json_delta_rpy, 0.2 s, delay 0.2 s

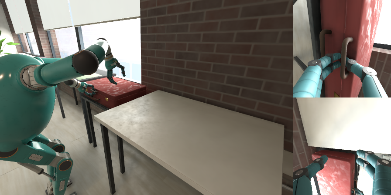R 482 -310 310, 42 1 -91, -91 -3 -42, 70, tips 0 -44 146, 12 43 146, -12 43 147. L 476 98 112, 80 3 -60, 60 2 80, 2, tips 0 9 145, 12 -10 146, -12 -10 146. Base. Camera -45 -1087 552, 66 65 -38, 70 -71 0

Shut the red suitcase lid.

{"right": {"grip": 0.56}, "left": {"position": {"x": -0.3, "y": -0.2, "z": 0.6}, "grip": 0.04, "thumb": {"thumb_x": 0.0, "thumb_y": 2.0, "thumb_z": 0.3}}}
